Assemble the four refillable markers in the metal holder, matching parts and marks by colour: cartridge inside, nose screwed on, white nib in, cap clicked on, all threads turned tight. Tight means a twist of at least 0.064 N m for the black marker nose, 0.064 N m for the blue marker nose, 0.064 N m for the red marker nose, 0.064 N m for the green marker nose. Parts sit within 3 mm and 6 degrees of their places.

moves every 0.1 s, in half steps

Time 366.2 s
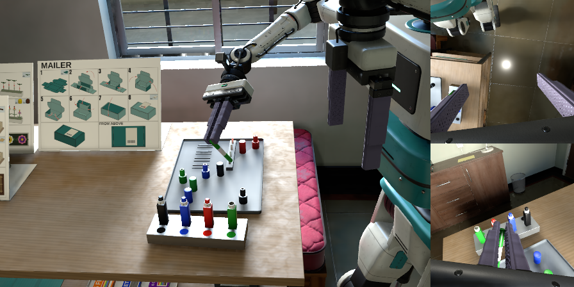C530 R487651512468543416417531547010e567597610 L548599416500600500517500401128e595547360

R519486438480478524500
R521486438480478524500e466514485
R521488438480478524500
R519488438480478526500
R521492438480476524500
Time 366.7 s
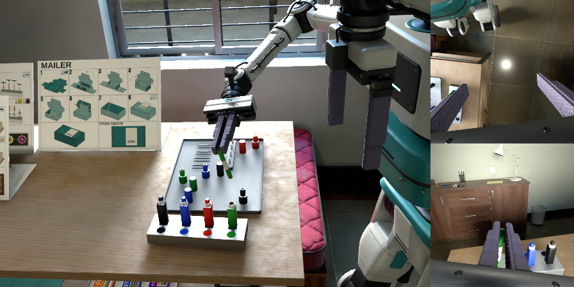C530 R493648495481520404404517523010e558603606 L548599416500600500517500401128e595547360

R521492438480476524500
R521496438480478524500
R519504442480480522500
R517510450484484518500e461538461
R510508470492492510500
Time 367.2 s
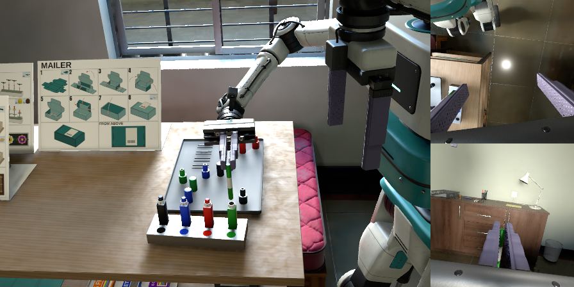C530 R498649480497500400400501503010e547614596 L548600416500600500517500401128e595547360

R504502490498498504500
hold
hold
hold
R500506500
R500510502500498498500
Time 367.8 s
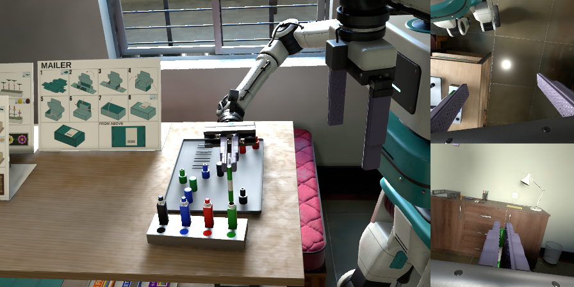C530 R498650480497500400400500503010e546615596 L548599416500600500517500401128e595547360

R500512502
R498512500
R500510500
R500510500
hold
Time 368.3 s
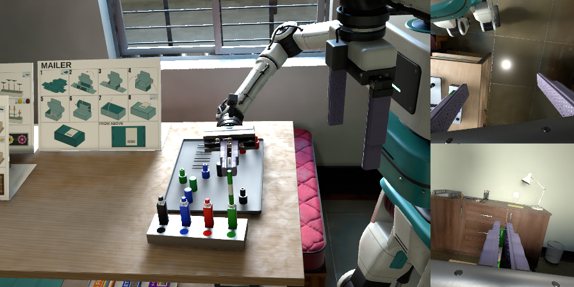C530 R498653480498500400400501502010e545616595 L548599416500600500517500401128e595547360

hold
hold
R500520500
R500540500
R500552500
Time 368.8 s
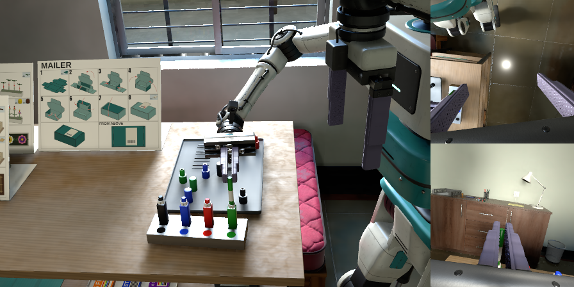C530 R498658480498500400400501502010e545619593 L548599416500600500517500401128e595547360

R500558500
R500556500
R500550500
R500538500e494514486
R500524500
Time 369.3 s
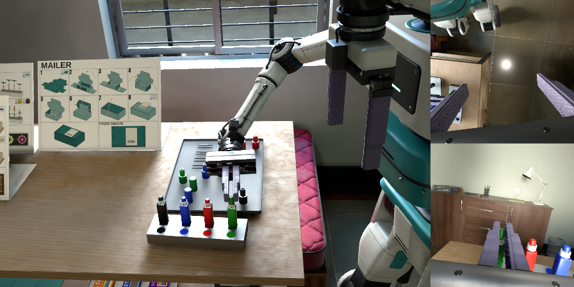C530 R498671480498500400400501502010e544626588 L548599416500600500517500401128e595547360

R498512500
hold
R500500500
hold
R500500500500500500514
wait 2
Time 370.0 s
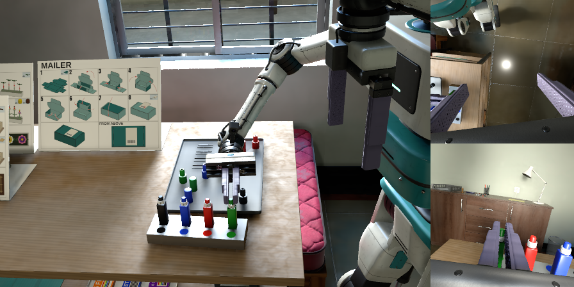C530 R498672480498500400400501502013e543627588 L548599416500600500517500401128e595547360

hold
R500496502502500502500
R502482508508496504500
R504470514516492508500
R504476518522486512500
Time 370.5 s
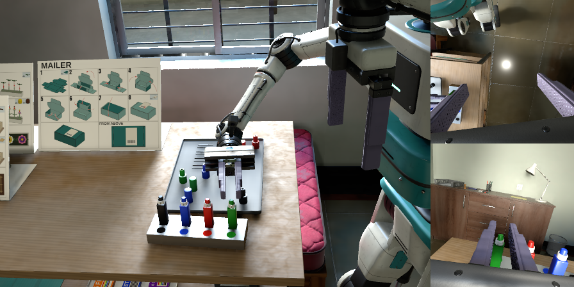C530 R498669481501506400400497499024e543622590 L548599416500600500517500401128e595547360

R506488520528484514500
R506496522528484514500
R506498524528484514513
R506500524528482514500
R504502524530482516500
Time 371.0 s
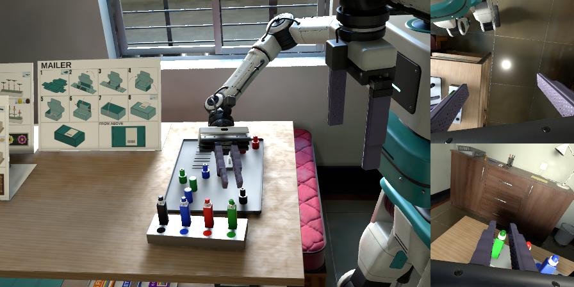C530 R500667488513533406403486482024e541609593 L548599416500600500517500401128e595547360

R506502522530482516500e490452500
R506502522528484514500e488454496
R506504522528484514500
R506506522528484514500
R506506524528484514500
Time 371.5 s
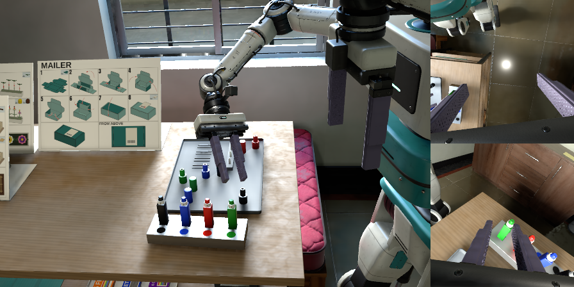C530 R501668494519559421410479462037e539597593 L548599416500600500517500401128e595547360

R506506524530482514500
R504508522530482516500
R506508522528484516500
R506508524528484514500
R506510522528484514500e486462480
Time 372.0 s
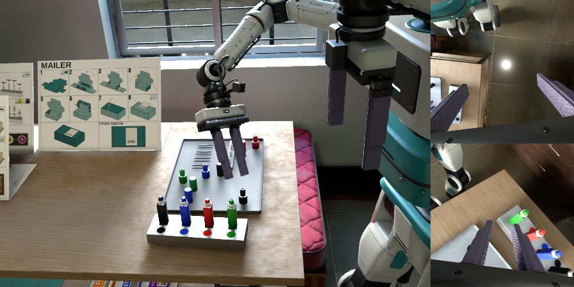C530 R502670501520580443421479443037e537588590 L548599416500600500517500401128e595547360

R506512522530484514500
R506512524530484514500
R506514524528484514500e490486484
R506516522528484516500e490498486
R506518522530484514500e488500486
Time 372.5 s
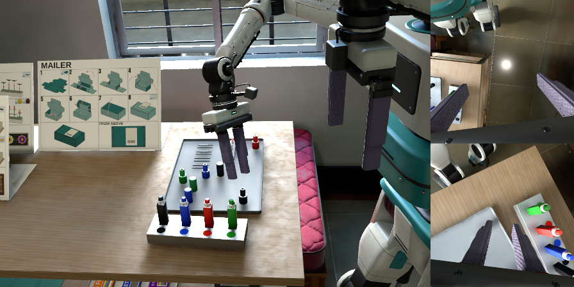C530 R504674507513595470433486427037e534582585 L548599416500600500517500401128e595548360

R506520522528484514500
R506528524528484514500e482492474
R504532522528484514500e480504474
R504540518524486512500
R504542512516490510500
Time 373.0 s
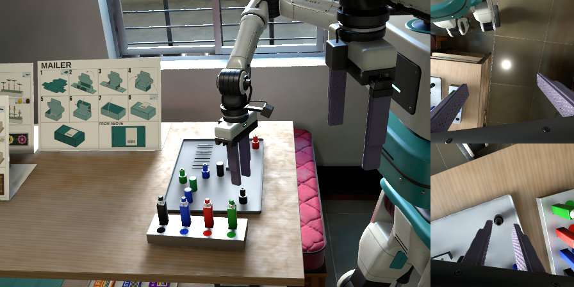C530 R505682513502600496446498416037e529582578 L548599416500600500517500401128e595547360

R502528508508494506500
hold
hold
hold
R502522500500502498500
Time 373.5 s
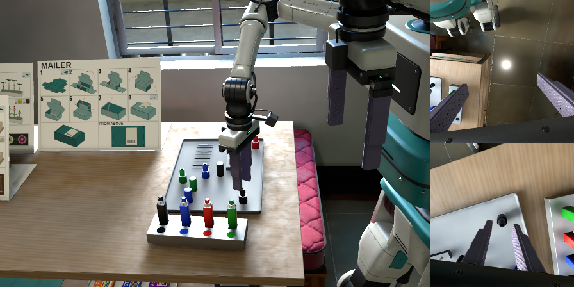C530 R505686514500600500448500414037e528583577 L548599416500600500517500401128e596547360

R502544500e492532496
R502550500e494544500
R500542500
R500532500
R500522500
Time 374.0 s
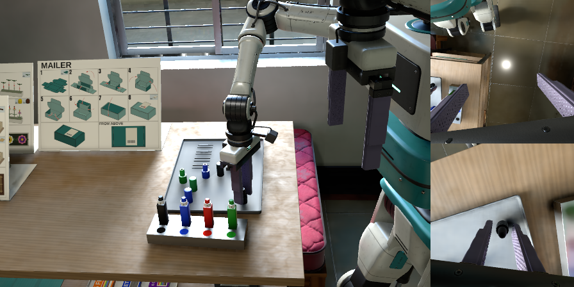C530 R506698514501600500448500415037e526591575 L548599416500600500517500401128e595548360

R500512500
hold
hold
R500500500500500500463
hold
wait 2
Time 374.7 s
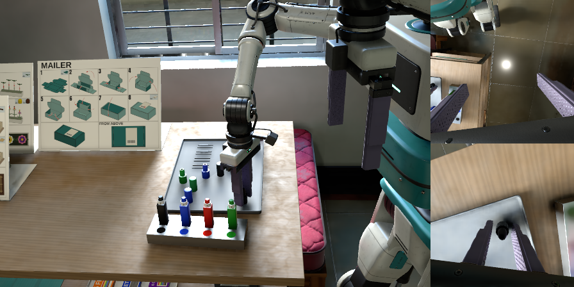C530 R505699514500600500448500415024e526592575 L548599416500600500517500401128e596548360

hold
hold
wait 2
R498470498
R494438496500498500500
R478424490500490500500
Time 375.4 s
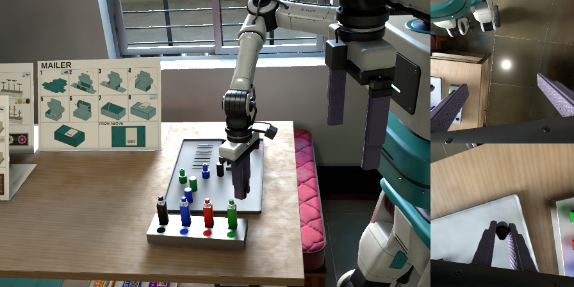C530 R505692514500600500448500414021e527589576 L548599416500600500517500401128e595548360

R460426481502482500500
R444434471502474500500
R433440465500470500500
R425448463500468500500
R423458461500466500500
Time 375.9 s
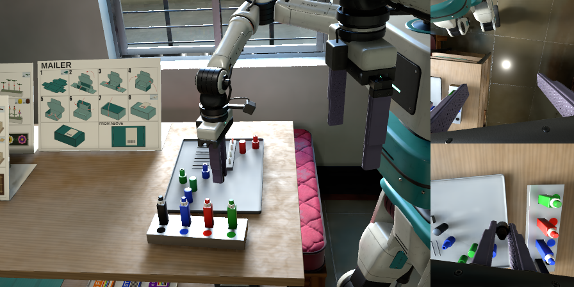C530 R489674506501600500471501404021e523583568 L548599416500600500517500401128e595547360

R423468459500464500500e477496438
R421474461498464502500e479498436
R421478461498466502500
R423482463500466502500
R427490465500468502500
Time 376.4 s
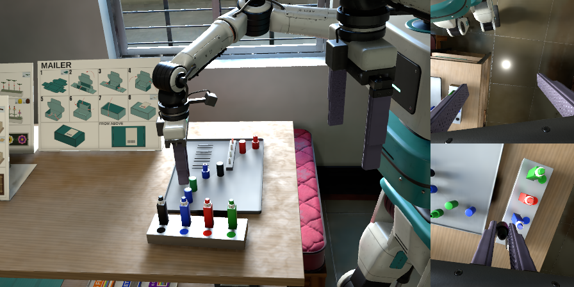C530 R468667495502600500504500400021e517585549 L548599416500600500517500401128e595547360

R435498467500472502500
R446508473500476504500
R458516481502482504500
R474514492502490502500
R490504498500496502500
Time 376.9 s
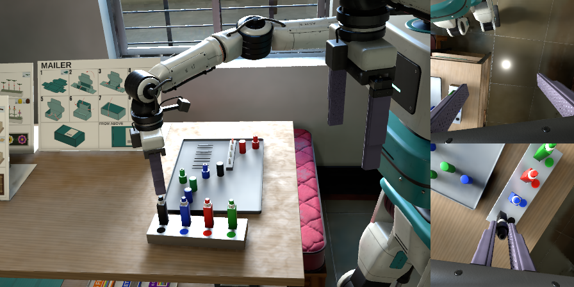C530 R455668488501600500524500403021e516592530 L548599416500600500517500401128e595547360

hold
R500500502
hold
R500510500
R502518502
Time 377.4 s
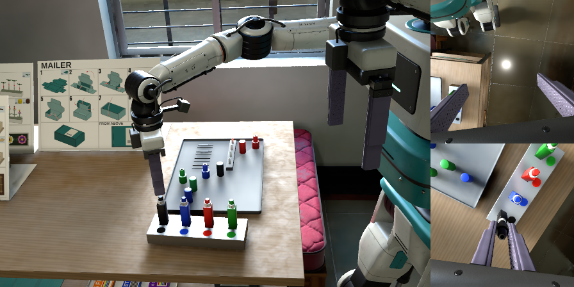C530 R455669488500600500524500403021e516592530 L548599416500600500517500401128e595547360

R502522502
R500522500
R498520500
R500516498
R500510500
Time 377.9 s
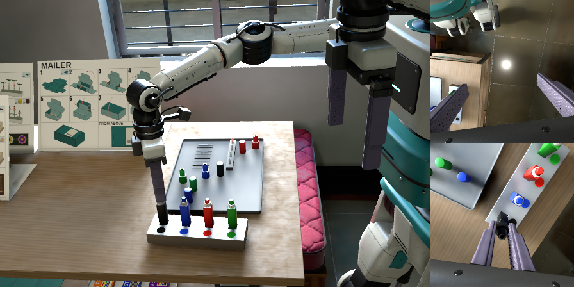C530 R455674488500600500524500403021e516595530 L548599416500600500517500401128e595547360

R500510500502500500500
hold
hold
R502498502
R502484502
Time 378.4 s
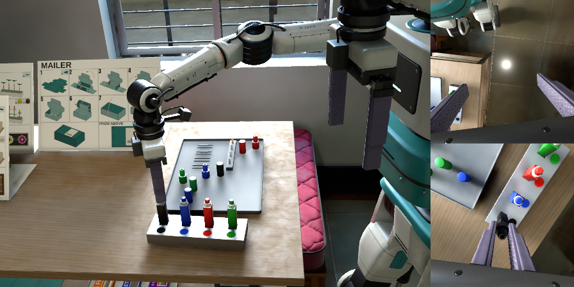C530 R455674488500600500524500403021e516595530 L548599416500600500517500401128e595547360

R500472502
R500470500
R500482500
R500494500
hold
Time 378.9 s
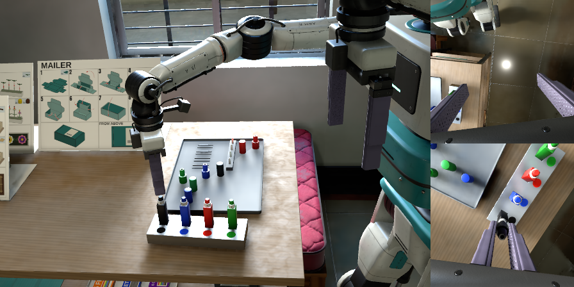C530 R455669488500600501524501403021e516592531 L548599416500600500517500401128e595547360

hold
R500508500
R500516500
R500522498
R498522498
R500520500
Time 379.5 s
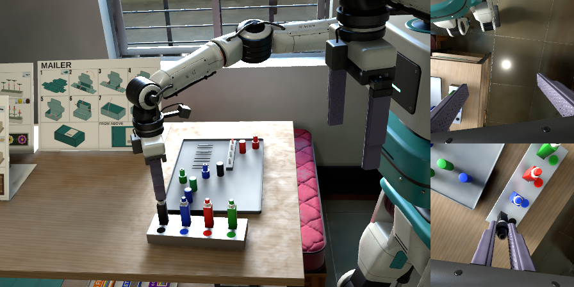C530 R455673488500600501524500403021e516594530 L548599416500600500517500401128e595547360

R500518500
R500510500
hold
hold
R500502500500544500500
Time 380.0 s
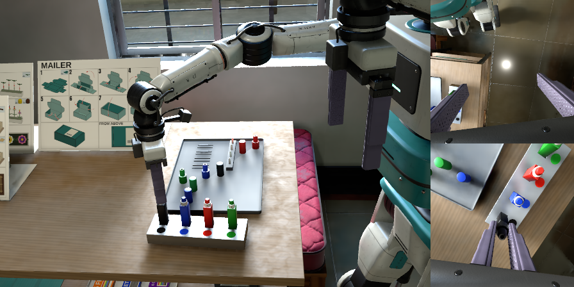C530 R455675488500600500520500402021e516595530 L548599416500600500517500401128e595547360

R500502500500590500500
R500502500500606500500
R500502500500606500500
R500502500500606500500
R500502500500606500500
